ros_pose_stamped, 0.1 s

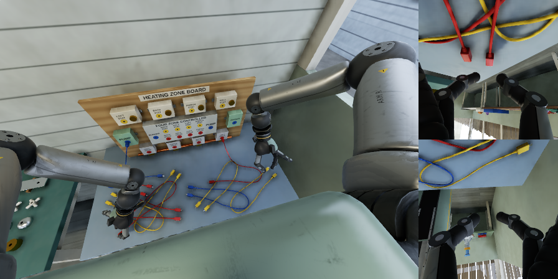R 330 -346 187, -57 -14 -81, 12 -99 8, 25, tips 0 -22 145, 23 102 129, 0 20 146, -23 100 131. L 265 350 53, -27 51 -82, -87 -49 -2, 25, tips 0 22 145, 23 -101 131, 0 -20 146, -23 -102 129. Base. Camera 127 -19 774, 58 -15 -80, -24 -97 0
right_pose: {position: {x: 0.3295, y: -0.3464, z: 0.1868}, orientation: {x: 0.950, y: 0.047, z: -0.303, w: 0.057}}
right_gripper: {position: 0.0248}
right_thumb: {thumb_x: 0.0000, thumb_y: -0.0221, thumb_z: 0.1446}
right_index: {index_x: 0.0230, index_y: 0.1023, index_z: 0.1293}
right_middle: {middle_x: 0.0000, middle_y: 0.0204, middle_z: 0.1461}
right_ring: {ring_x: -0.0230, ring_y: 0.1001, ring_z: 0.1314}
left_pose: {position: {x: 0.2655, y: 0.3499, z: 0.0532}, orientation: {x: -0.825, y: 0.478, z: 0.257, w: 0.159}}
left_gripper: {position: 0.0246}
left_thumb: {thumb_x: 0.0000, thumb_y: 0.0219, thumb_z: 0.1449}
left_index: {index_x: 0.0230, index_y: -0.1005, index_z: 0.1311}
left_middle: {middle_x: 0.0000, middle_y: -0.0205, middle_z: 0.1463}
left_ring: {ring_x: -0.0230, ring_y: -0.1023, ring_z: 0.1288}
base: {forward: 0.0000, left: 0.0000, turn_left: 0.000}

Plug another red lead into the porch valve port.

right_pose: {position: {x: 0.3295, y: -0.3462, z: 0.1869}, orientation: {x: 0.950, y: 0.047, z: -0.303, w: 0.058}}
right_gripper: {position: 0.0250}
right_thumb: {thumb_x: 0.0000, thumb_y: -0.0225, thumb_z: 0.1443}
right_middle: {middle_x: 0.0000, middle_y: 0.0206, middle_z: 0.1461}
right_ring: {ring_x: -0.0230, ring_y: 0.1039, ring_z: 0.1276}
left_pose: {position: {x: 0.2645, y: 0.3502, z: 0.0512}, orientation: {x: -0.822, y: 0.483, z: 0.257, w: 0.160}}
left_gripper: {position: 0.0248}
left_thumb: {thumb_x: 0.0000, thumb_y: 0.0222, thumb_z: 0.1444}
left_index: {index_x: 0.0230, index_y: -0.1030, index_z: 0.1287}
left_middle: {middle_x: 0.0000, middle_y: -0.0209, middle_z: 0.1458}
left_ring: {ring_x: -0.0230, ring_y: -0.1023, ring_z: 0.1287}
base: {forward: 0.0001, left: 0.0000, turn_left: 0.000}
